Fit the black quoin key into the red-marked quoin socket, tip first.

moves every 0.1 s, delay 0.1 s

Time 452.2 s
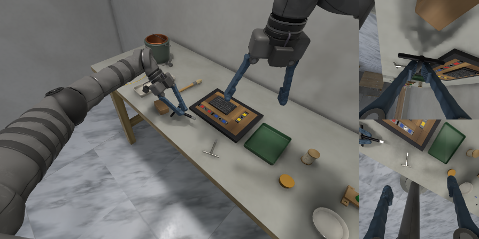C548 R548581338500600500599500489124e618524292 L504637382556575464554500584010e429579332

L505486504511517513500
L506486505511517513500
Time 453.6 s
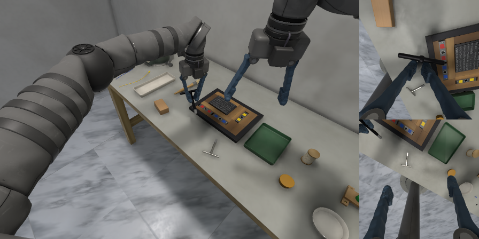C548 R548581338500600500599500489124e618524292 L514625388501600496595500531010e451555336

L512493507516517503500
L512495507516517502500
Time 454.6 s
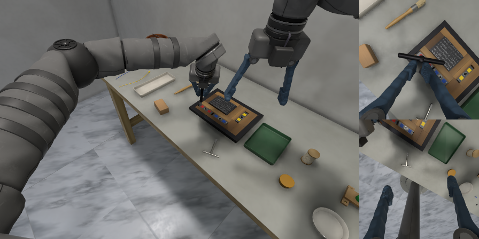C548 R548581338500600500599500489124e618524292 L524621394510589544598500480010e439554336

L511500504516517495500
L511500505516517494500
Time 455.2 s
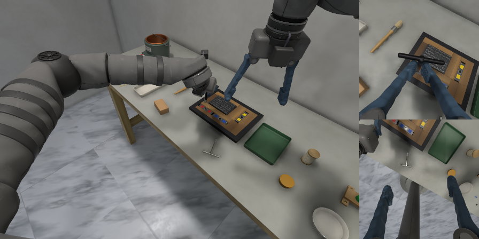C548 R548581338500600500599500489124e618524292 L529621397530575559589500455010e430560335

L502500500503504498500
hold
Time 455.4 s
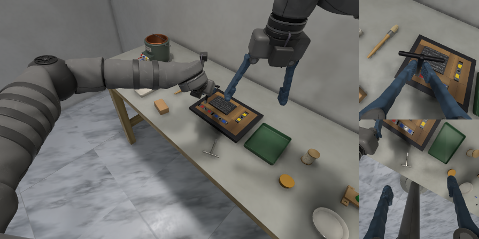C548 R548581338500600500599500489124e618524292 L530622397535571560587500450010e427562335

hold
hold
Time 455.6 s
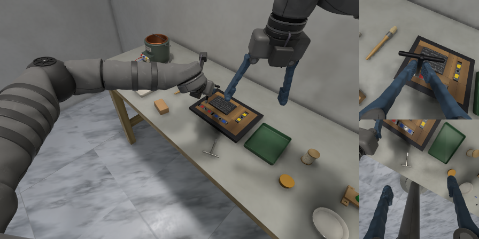C548 R548581338500600500599500489124e618524292 L530622397537571561586500449010e427562335

L501507502502499499500
L502515504505499498500
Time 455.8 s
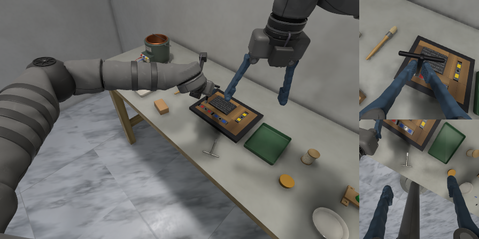C548 R548581338500600500599500489124e618524292 L530622397537571561586500449010e427562335

L504521505507499497500
L504522505507499497500e503516498
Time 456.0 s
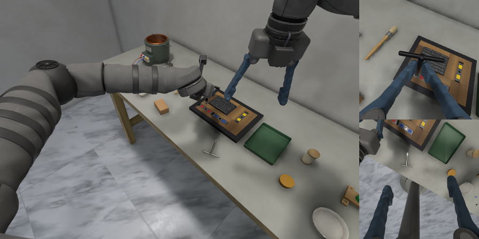C548 R548581338500600500599500489124e618524292 L530625398537568563586500449010e427564335

L503520503e504505500
L501516501e505495501
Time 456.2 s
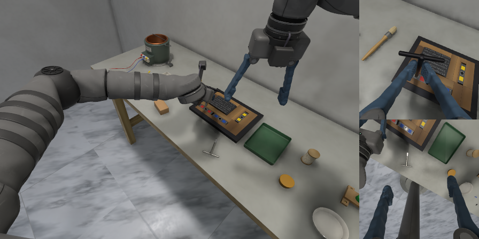C548 R548581338500600500599500489124e618524292 L531629399538565566587501450010e428568334

L500511500501500499500e504493501
Le502495501
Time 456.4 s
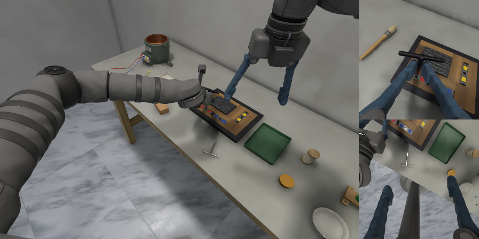C548 R548581338500600500599500489124e618524292 L531631399538564567587501450010e429567335

hold
hold
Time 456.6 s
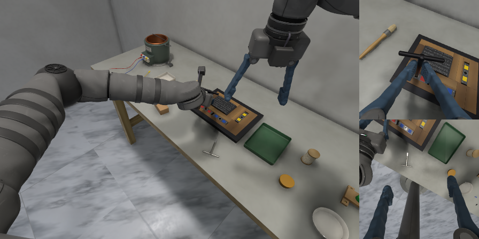C548 R548581338500600500599500489124e618524292 L531632399538564567587500450010e429566335

hold
L499502499e502496501
L499504499500499500500e504492501
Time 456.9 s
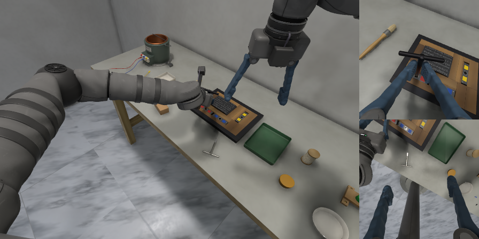C548 R548581338500600500599500489124e618524292 L531632399538564567587500450010e429566335

L499505499e505491502
L499505499e504492501
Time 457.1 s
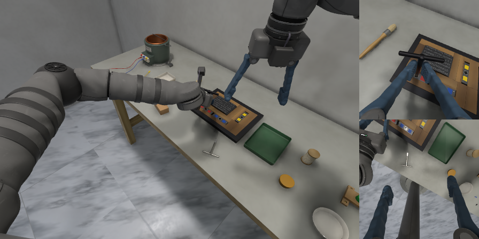C548 R548581338500600500599500489124e618524292 L531633398538564567587500450010e430564335

L499505500e504493501
L499505500e504494501
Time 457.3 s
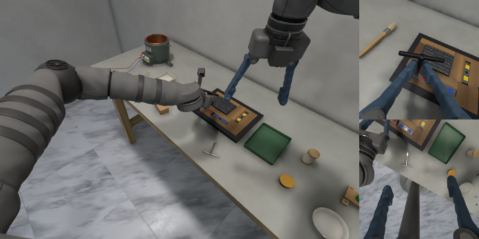C548 R548581338500600500599500489124e618524292 L531634398538564567587500451010e430564335

L500504500e503495501
hold
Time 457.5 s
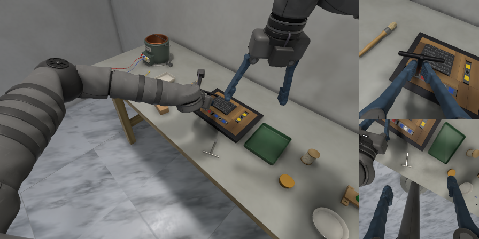C548 R548581338500600500599500489124e618524292 L531634398538564567587500451010e430563335

hold
hold
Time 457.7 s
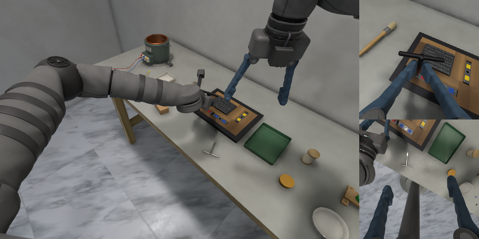C548 R548581338500600500599500489124e618524292 L531635398538564567587500451010e431562335

L499502498
L498502497e502492501
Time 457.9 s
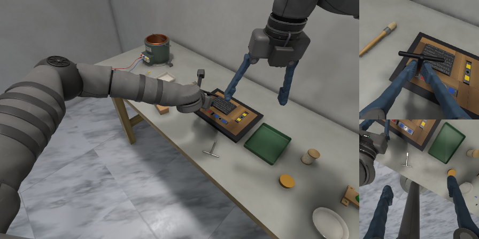C548 R548581338500600500599500489124e618524292 L531635398538564567587500451010e431562335

L498502496e503487501
L498501496e505484502
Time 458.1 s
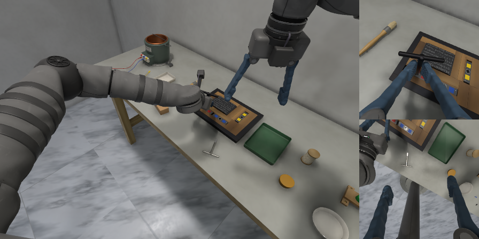C548 R548581338500600500599500489124e618524292 L530635398538564567587500451010e431561335

L499501497e505487501
L499502499e505490501
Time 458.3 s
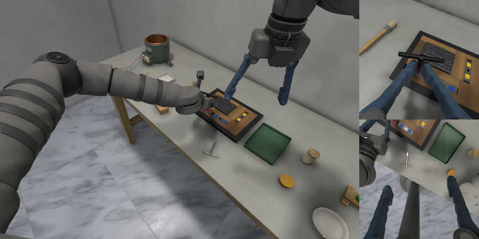C548 R548581338500600500599500489124e618524292 L530635397538564567587500451010e432559336

hold
hold
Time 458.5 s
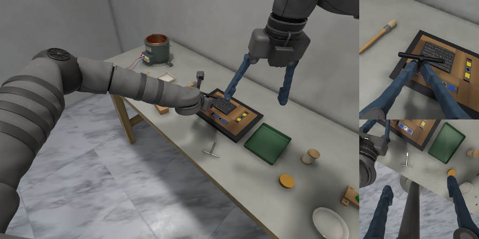C548 R548581338500600500599500489124e618524292 L530636397538564567587500451010e433557336

hold
hold
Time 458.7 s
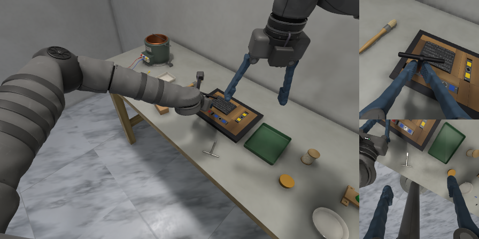C548 R548581338500600500599500489124e618524292 L530636397538564567587500451010e433556336

L500501500
L500503500e504496500
L500504501e507493501
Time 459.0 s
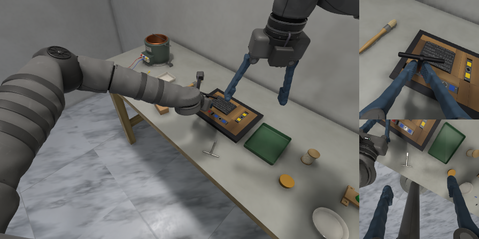C548 R548581338500600500599500489124e618524292 L530636397538564567587500451010e433556336

L500504501e508491501
hold
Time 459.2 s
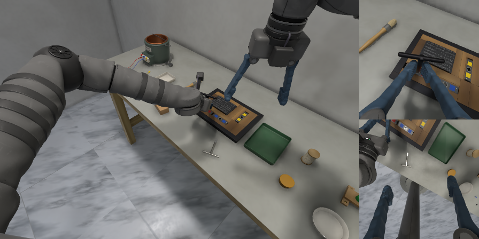C548 R548581338500600500599500489124e618524292 L530637397538564567587500451010e434554336

L499504500
hold
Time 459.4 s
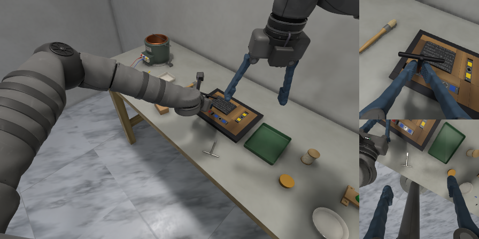C548 R548581338500600500599500489124e618524292 L530637397538564567587500451010e435554336

hold
L499503500499500501532
